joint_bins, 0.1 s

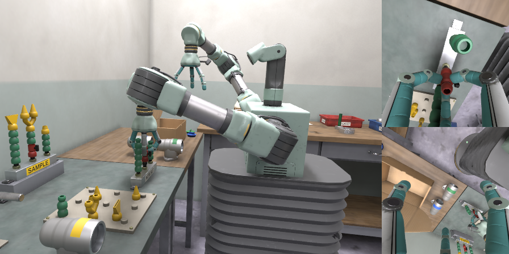R joints 150 47 -106 95 -109 151 79, 357 -286 334, 0 0 -100, 0 100 0, 142, tips 0 -82 147, 71 41 147, -71 41 147. L joints 114 17 -102 96 -99 101 -90, 471 32 90, 0 1 -100, -70 -71 -1, 16, tips 0 18 131, 12 -8 132, -14 -7 132. Torso joints 246. Base. Camera 170 951 384, 14 -97 -19, -99 -15 3

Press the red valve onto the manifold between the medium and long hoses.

128 128 128 128 128 128 128 255 128 128 128 128 128 128 128 128 128 126 128 128 129 127 126 130 26 128 128 128 128 128 128 128 128 128 128 128 128 128
